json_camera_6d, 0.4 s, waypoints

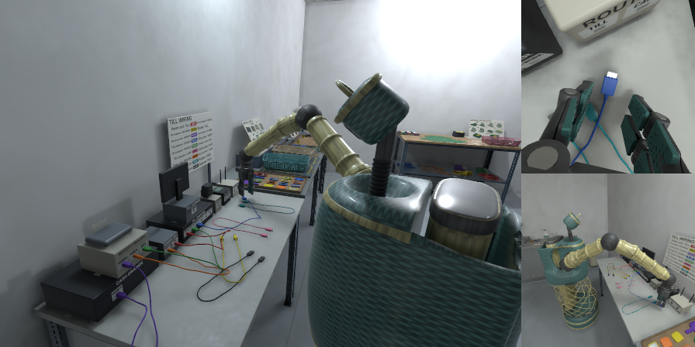R -88 110 1638, -2 95 32, 86 -15 49, 50. Base. Camera 1474, 2 -95 -31
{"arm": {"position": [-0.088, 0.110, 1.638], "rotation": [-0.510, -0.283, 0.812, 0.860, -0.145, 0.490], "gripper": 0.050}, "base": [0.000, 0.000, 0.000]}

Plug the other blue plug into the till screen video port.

{"arm": {"position": [-0.094, 0.137, 1.654], "rotation": [-0.538, -0.284, 0.794, 0.843, -0.154, 0.516], "gripper": 0.027}, "base": [0.000, 0.000, 0.000]}
